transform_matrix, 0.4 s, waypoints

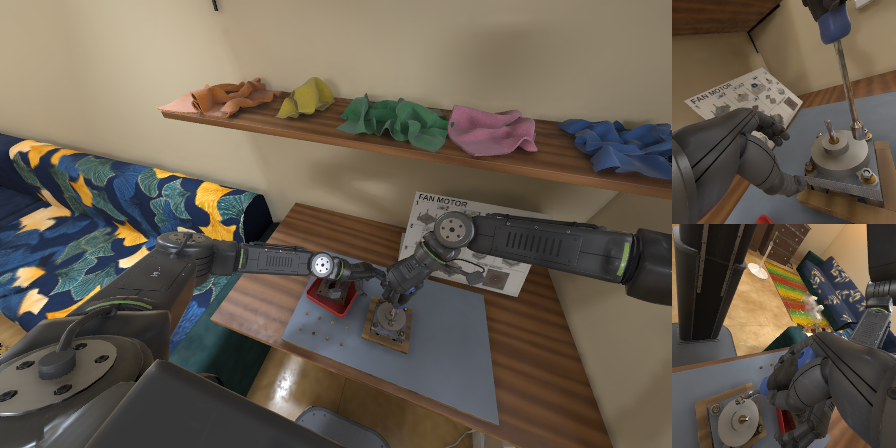R 404 -36 267, 0 -6 -100, -61 79 -5, 22, tips 12 21 104, 20 54 106, 5 55 105, -9 36 47, -18 35 43. L 478 29 138, -4 -46 -89, -63 70 -33, 49, tips 13 -8 104, 20 -70 106, 5 -70 105, -8 -34 55, -18 -33 50. Base. Camera 130 26 752, 66 23 -71, 33 -94 0
right matrix: -0.789 -0.614 -0.001 0.404 -0.613 0.788 -0.063 -0.036 0.039 -0.049 -0.998 0.267; gripper: 0.022; thumb: 0.012 0.021 0.104; index: 0.020 0.054 0.106; middle: 0.005 0.055 0.105; ring: -0.009 0.036 0.047; little: -0.018 0.035 0.043
left matrix: -0.777 -0.628 -0.038 0.478 -0.545 0.702 -0.457 0.029 0.314 -0.335 -0.888 0.138; gripper: 0.049; thumb: 0.013 -0.008 0.104; index: 0.020 -0.070 0.106; middle: 0.005 -0.070 0.105; ring: -0.008 -0.034 0.055; little: -0.018 -0.033 0.050
base: 0.000 0.000 0.000

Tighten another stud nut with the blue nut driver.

right matrix: -0.673 -0.740 0.006 0.401 -0.738 0.671 -0.065 0.001 0.044 -0.048 -0.998 0.252; gripper: 0.005; thumb: 0.013 0.031 0.102; index: 0.018 0.045 0.103; middle: 0.006 0.051 0.104; ring: -0.008 0.036 0.047
left matrix: -0.782 -0.623 -0.038 0.479 -0.540 0.706 -0.458 0.029 0.312 -0.337 -0.888 0.139; gripper: 0.050; thumb: 0.013 -0.009 0.105
base: 0.000 0.000 -0.001
